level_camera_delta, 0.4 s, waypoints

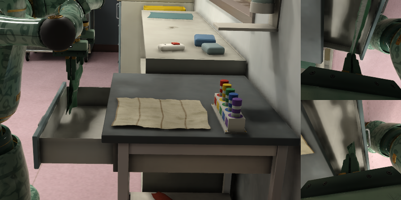R -254 406 1442, 0 100 0, -100 0 -3, 2. L -257 405 1656, 0 100 1, -100 0 -3, 2. Base. Camera 1258, 1 32 95, 100 -3 0

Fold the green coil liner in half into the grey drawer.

R479564499500502501498 L477565499500501500502 B500500500
